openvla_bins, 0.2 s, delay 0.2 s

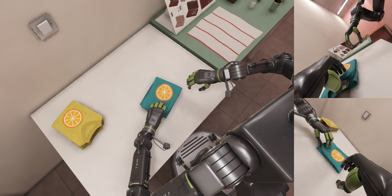R 247 -52 941, -15 37 91, -96 -26 -6, 40, tips 15 20 124, 21 74 125, 4 74 125, -13 75 122, -27 77 110. L 81 65 962, 30 -26 92, -25 91 33, 25, tips 15 -27 124, 21 -67 125, 4 -67 125, -13 -67 122, -28 -69 109. Base. Camera 942, -4 -42 -91

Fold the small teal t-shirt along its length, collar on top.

128 128 128 128 128 128 106 128 128 128 128 128 128 128 128 128 128 128 128 128 128 128 125 135 125 128 128 128 73 128 128 128 128 127 128 128 127 128 128 127 128 128 128 128 128 128 128
